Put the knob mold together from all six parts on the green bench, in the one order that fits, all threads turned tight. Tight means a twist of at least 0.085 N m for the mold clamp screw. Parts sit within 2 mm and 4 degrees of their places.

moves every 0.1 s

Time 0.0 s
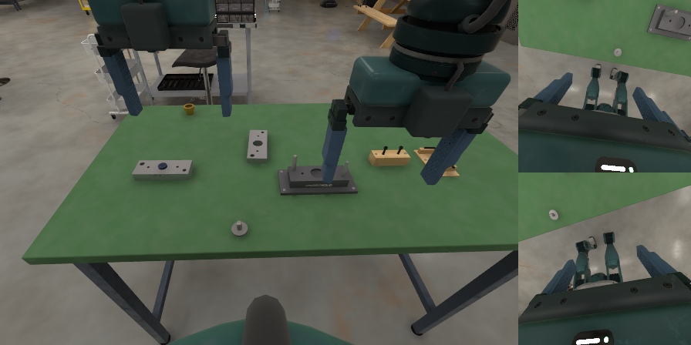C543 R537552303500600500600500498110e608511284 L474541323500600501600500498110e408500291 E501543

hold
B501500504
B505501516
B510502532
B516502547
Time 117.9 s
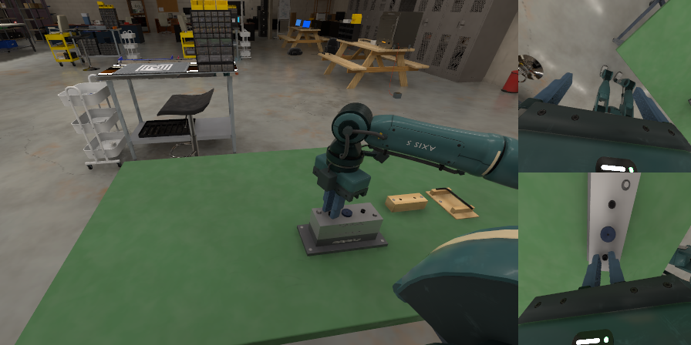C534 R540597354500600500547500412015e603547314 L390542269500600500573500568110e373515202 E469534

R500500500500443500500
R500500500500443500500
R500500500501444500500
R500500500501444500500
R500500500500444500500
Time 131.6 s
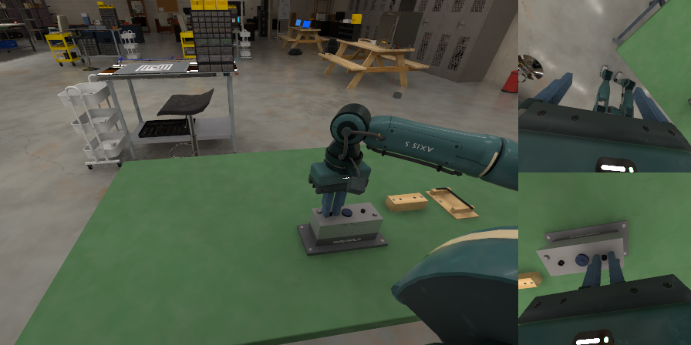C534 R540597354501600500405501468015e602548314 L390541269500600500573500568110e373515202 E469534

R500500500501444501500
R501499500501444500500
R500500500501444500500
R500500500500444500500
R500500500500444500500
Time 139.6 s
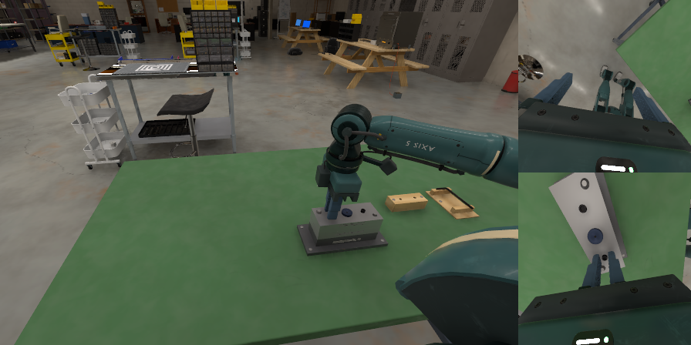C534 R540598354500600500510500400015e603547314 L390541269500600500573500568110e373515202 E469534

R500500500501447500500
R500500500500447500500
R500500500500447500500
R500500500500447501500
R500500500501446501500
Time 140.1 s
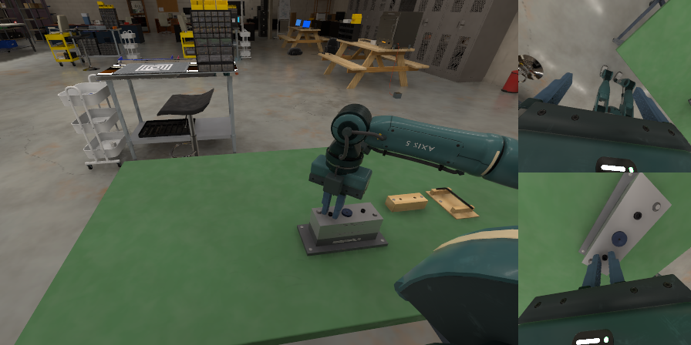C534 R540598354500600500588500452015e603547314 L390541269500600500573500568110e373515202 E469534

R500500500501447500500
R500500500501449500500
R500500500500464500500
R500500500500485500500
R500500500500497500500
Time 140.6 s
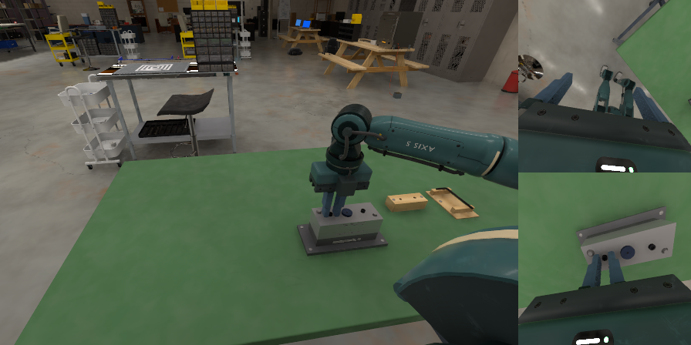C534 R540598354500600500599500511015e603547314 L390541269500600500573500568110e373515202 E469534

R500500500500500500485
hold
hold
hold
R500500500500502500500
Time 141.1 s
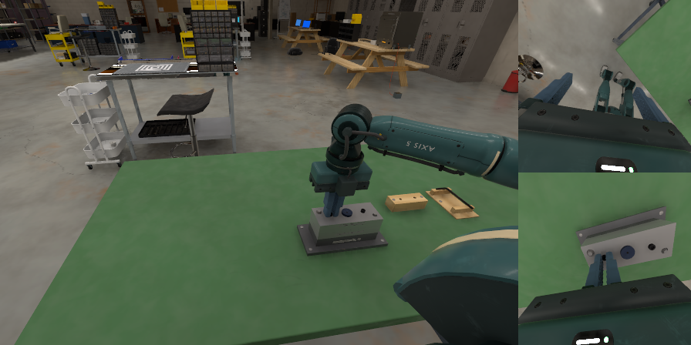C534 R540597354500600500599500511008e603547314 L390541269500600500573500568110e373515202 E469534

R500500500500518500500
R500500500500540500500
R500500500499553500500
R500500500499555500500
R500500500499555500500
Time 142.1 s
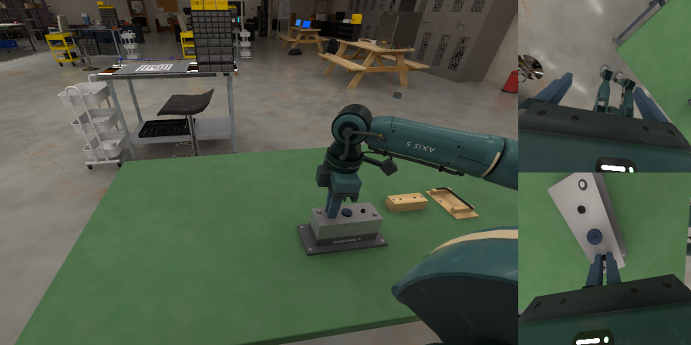C534 R540598354500600500498500400008e603547314 L390541269500600500573500568110e373515202 E469534

R500500500499556500500
R500500500499556500500
R500500500499556499500
R500500500499555499500
R500500501499549500500
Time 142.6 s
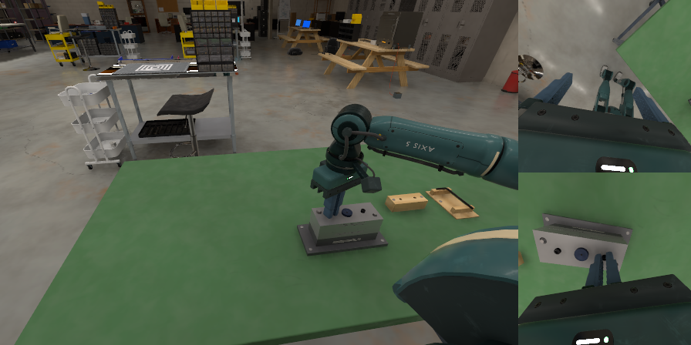C534 R540598354500600500410500457008e603547314 L390541269500600500573500568110e373515202 E469534

R500500501500542500500
R500500500500538500500
R500500500500536500500
R500500500500489500500
hold
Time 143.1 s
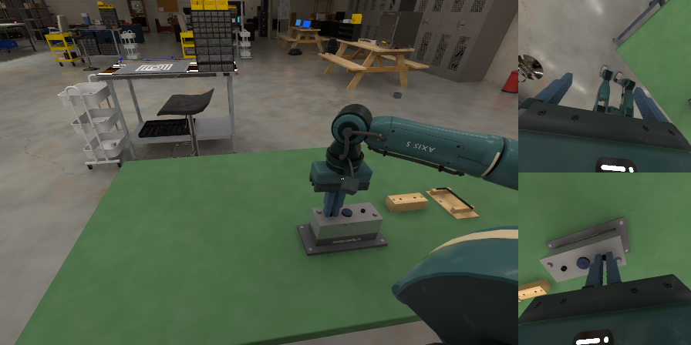C534 R540598354500600500400500493008e603547314 L390541269500600500573500568110e373515202 E469534

hold
hold
hold
R500500500500500500510
R500500500500500500507
hold
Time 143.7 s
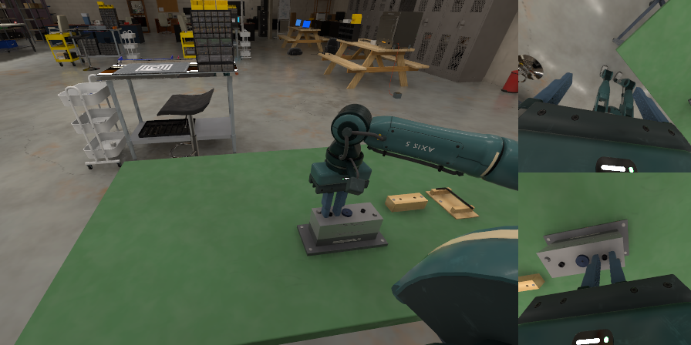C534 R540598354500600500402500481015e603547314 L390541269500600500573500568110e373515202 E469534

hold
R500497500
R500488500
R497478498500500500540
R490468496500500500540
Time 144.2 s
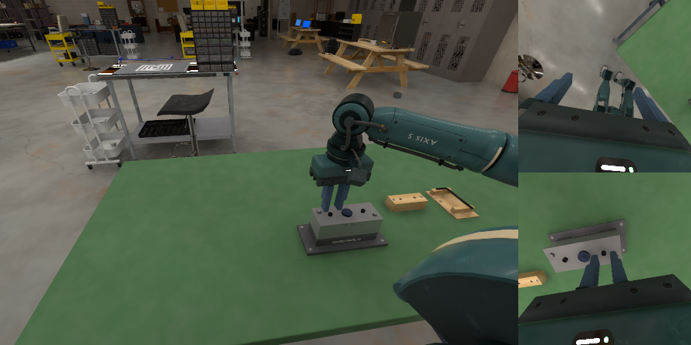C534 R539591354500600500402500481025e602547315 L390541269500600500573500568110e373515202 E469534

R482465492500500500539
R474467489
R473474487
R478481490
R486488494
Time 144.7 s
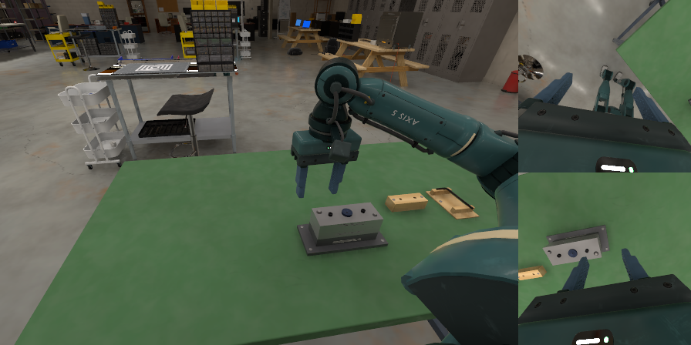C534 R528578349500600500402500481060e593549323 L390541269500600500573500568110e374515202 E469534

R493495497
hold
hold
hold
hold
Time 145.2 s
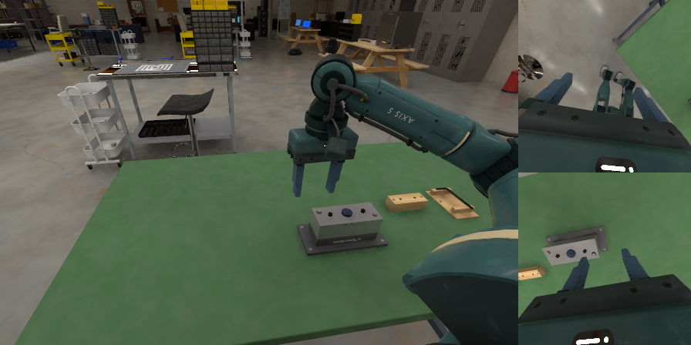C534 R526576348500600500402500481060e591550325 L390541269500600500573500568110e373515202 E469534

hold
hold
hold
hold
hold
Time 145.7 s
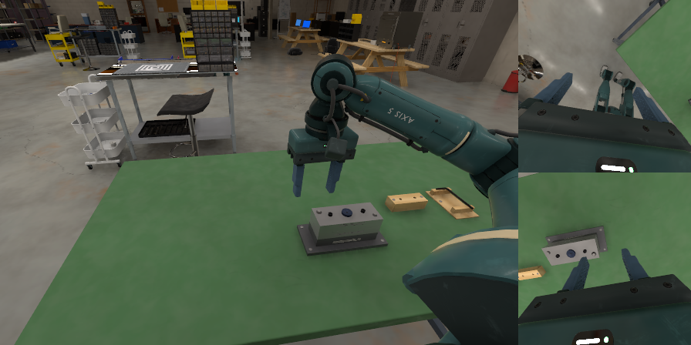C534 R526576348500600500402500481060e592550325 L390541269500600500573500568110e373515202 E469534

done
